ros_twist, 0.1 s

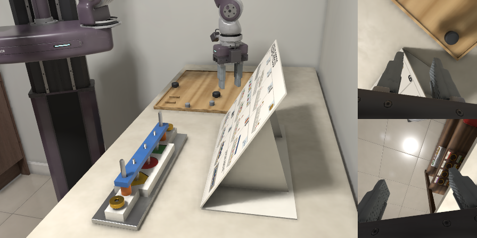R 332 -109 310, 0 0 -100, 0 100 0, 94. L 239 558 121, -1 -1 -100, -4 100 -1, 43. Base. Camera 1166 206 465, -89 17 -42, 22 97 -6

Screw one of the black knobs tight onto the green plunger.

right_twist: {linear: {x: -0.003, y: 0.002, z: 0.001}, angular: {x: 0.00, y: 0.00, z: 0.00}}
right_gripper: {position: 0.094}
left_twist: {linear: {x: -0.077, y: 0.147, z: -0.102}, angular: {x: 0.02, y: -0.02, z: -1.13}}
left_gripper: {position: 0.043}
cmd_vel: {linear: {x: 0.000, y: 0.000}, angular: {z: 0.00}}
